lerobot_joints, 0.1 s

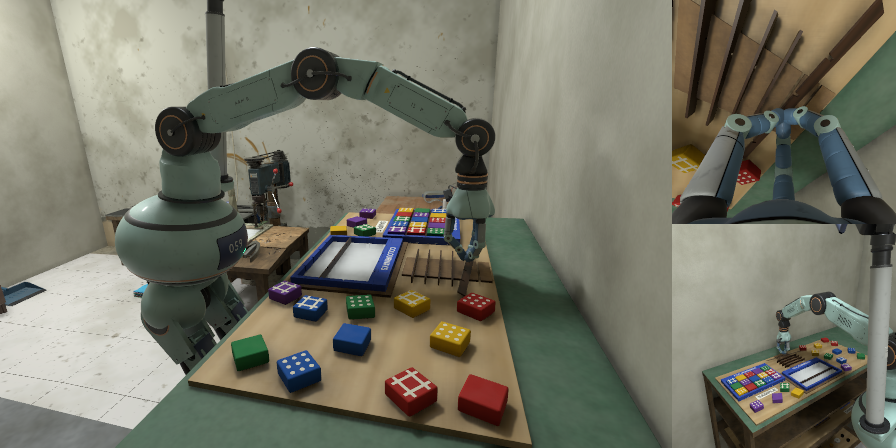R joints 3 60 52 0 61 -3, 655 -39 49, -1 0 -100, 100 -1 -1, 0, tips 0 -6 145, 4 3 145, -6 2 144. Torso joints 284. Base. Camera 597 -852 366, -27 92 -29, 96 26 -5
{"j1.pos": 3.2, "j2.pos": 60.4, "j3.pos": 51.6, "j4.pos": 0.3, "j5.pos": 60.9, "j6.pos": -2.9, "grip.pos": 0, "thumb_x.pos": 0.0, "thumb_y.pos": -5.7, "thumb_z.pos": 144.9, "index_x.pos": 4.3, "index_y.pos": 2.7, "index_z.pos": 144.6, "middle_x.pos": -5.8, "middle_y.pos": 2.4, "middle_z.pos": 144.3, "t1.pos": 283.9, "forward.pos": 0.0, "left.pos": 0.0, "turn_left.pos": 0.0}

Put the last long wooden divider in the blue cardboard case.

{"j1.pos": 3.2, "j2.pos": 55.0, "j3.pos": 60.1, "j4.pos": 0.3, "j5.pos": 57.9, "j6.pos": -2.9, "grip.pos": 21, "thumb_x.pos": 0.0, "thumb_y.pos": 16.9, "thumb_z.pos": 129.0, "index_x.pos": -22.8, "index_y.pos": -13.3, "index_z.pos": 119.2, "middle_x.pos": 22.0, "middle_y.pos": -12.9, "middle_z.pos": 120.2, "t1.pos": 284.0, "forward.pos": -0.1, "left.pos": 0.1, "turn_left.pos": 0.0}
